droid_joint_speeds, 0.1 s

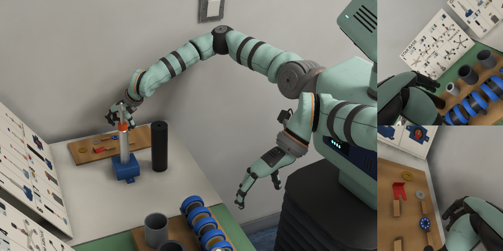R joints 24 94 -33 88 80 -65 91, 459 -617 49, -4 6 -100, 57 -82 -7, 33, tips 13 8 95, 13 69 93, 5 37 62. L joints 132 50 -92 128 110 -92 136, 405 20 255, 0 0 -100, -100 0 0, 81, tips 13 10 103, 18 -89 104, 3 -89 105. Torso joints 206. Base. Camera 877 517 873, -42 -71 -56, -87 50 3

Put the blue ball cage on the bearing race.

[0.31, -0.25, -0.07, -0.14, -0.08, -0.67, 0.75, 0.73, 0.001, 0.025, 0.001, 0.000, 0.000, 0.000, 0.000, 0.000, 0.000, 0.00, 0.00, 0.00, 0.00, 0.00, 0.00, 0.00, 0.00, 0.000, 0.000, 0.000, 0.000, 0.000, 0.000, 0.000, 0.000, 0.000, 0.000, 0.000, 0.000, 0.00]
